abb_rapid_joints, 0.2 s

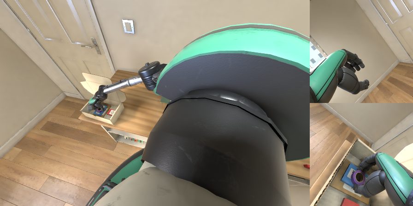R joints 58 33 -87 56 58 -26 24, 604 -211 839, 1 0 -100, 97 25 1, 33, tips 14 19 124, 24 68 125, 6 67 125, -10 43 56, -22 41 51. L joints -9 36 -6 113 8 -21 27, 518 255 1018, 64 -10 -76, -75 12 -65, 34, tips 15 -22 124, 21 -71 125, 4 -72 125, -12 -72 122, -27 -74 109. Torso joints 405. Base. Head -58 52. Camera 44 -64 1457, 32 -52 -79, -85 -53 1
T_ROB_R: MoveAbsJ [57.7,32.8,-86.9,55.9,58.5,-26.2,23.5], vmax, fine, tool0;
T_ROB_R: g_MoveTo 33.0;
T_ROB_R: Set_thumb [14.4,19.4,124.4];
T_ROB_R: Set_index [23.9,67.6,125.5];
T_ROB_R: Set_middle [5.7,67.0,125.1];
T_ROB_R: Set_ring [-9.8,43.2,55.7];
T_ROB_R: Set_little [-21.9,41.5,50.7];
T_ROB_L: MoveAbsJ [-9.5,35.6,-6.1,113.3,7.6,-20.6,26.6], vmax, fine, tool0;
T_ROB_L: g_MoveTo 34.1;
T_ROB_L: Set_thumb [14.7,-22.4,124.1];
T_ROB_L: Set_index [20.8,-71.2,125.2];
T_ROB_L: Set_middle [3.8,-71.6,124.8];
T_ROB_L: Set_ring [-12.5,-71.8,121.5];
T_ROB_L: Set_little [-27.4,-73.9,108.9];
Set_torso [405.5];
Set_base [0.0,0.0,0.0];
Set_head [-58.0,52.0];

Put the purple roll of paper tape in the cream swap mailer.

T_ROB_R: MoveAbsJ [57.7,32.8,-86.9,56.0,58.4,-26.3,23.5], vmax, fine, tool0;
T_ROB_R: g_MoveTo 20.2;
T_ROB_R: Set_thumb [14.9,18.7,124.4];
T_ROB_R: Set_ring [-9.9,43.4,55.6];
T_ROB_R: Set_little [-21.6,41.5,50.7];
T_ROB_L: g_MoveTo 34.4;
T_ROB_L: Set_thumb [13.8,-22.3,124.1];
T_ROB_L: Set_little [-28.0,-73.8,108.9];
Set_base [0.0,0.1,0.0];
